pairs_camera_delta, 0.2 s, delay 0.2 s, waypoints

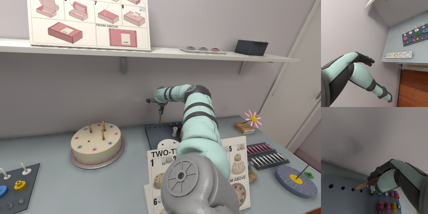R 2 40 898, -8 87 48, 21 -46 86, 2, tips 13 30 104, 20 44 105, 6 45 106. L -494 194 -205, -8 87 48, 91 26 -32, 81, tips 13 10 103, 18 -89 104, 3 -90 105. Base. Head -66 27. Camera 617, 8 -87 -48

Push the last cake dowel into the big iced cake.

R: position x=-21 y=-66 z=-52 rotation rx=-0.1 ry=+0.5 rz=+0.4 grip=-2 thumb thumb_x=+0 thumb_y=+5 thumb_z=-2 index index_x=-1 index_y=-3 index_z=-1 middle middle_x=+0 middle_y=-4 middle_z=-2 | L: position x=-1 y=+0 z=+0 rotation rx=+0.1 ry=+0.1 rz=-0.1 | base forward=+0 left=+0 turn_left=+0.0 | head pan=+0.1 tilt=+0.0
